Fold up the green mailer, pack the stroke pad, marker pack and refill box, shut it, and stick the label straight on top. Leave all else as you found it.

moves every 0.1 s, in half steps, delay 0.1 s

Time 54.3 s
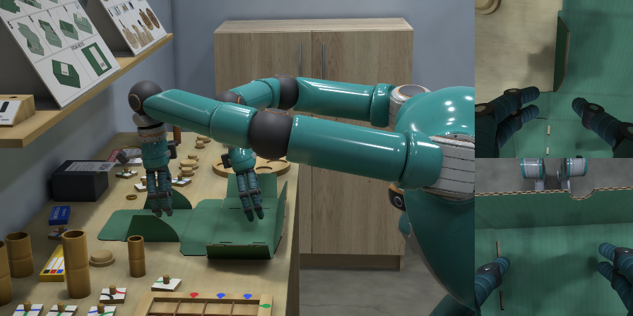C517 R503650645525597494492496400100t500441646i512558647m488558647e522600716 L455639619511599499507500600036t500530645i512477646m488476647e511590579

Lt500491499i500505499m500506499
R500502500 L499504502t500499501i500495501m500496501
R500512500 L499522508500500496500
R500522500 L498542512498500493500
R500526500 L497548507
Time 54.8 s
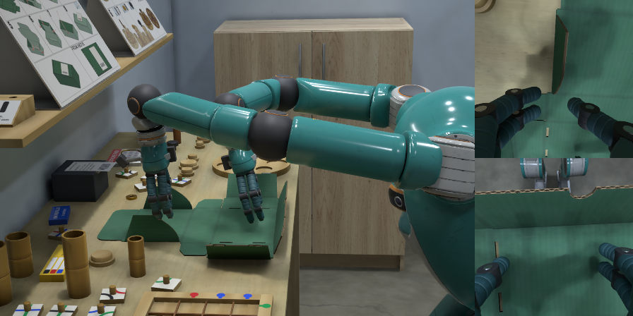C517 R503652645525597494492496400100t500441646i512558647m488558647e522601716 L455644620513599499507500600031t500525645i512477646m488477647e511593583

R502526501 L497546501
R502526501 L499542497
R502526501499500497500 L501538498
R501528503 L498526499
hold
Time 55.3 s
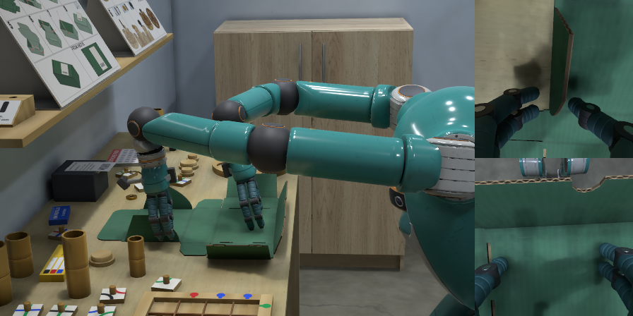C517 R503655645525597494492496400102t500439645i512558647m488557646e522603715 L455654620514599499507500600031t500525645i512476647m488476647e510598581

Rt500502501
Rm500501501 L498502499501500498500
Rt500503501
hold
Rm500502501 L497500501
hold
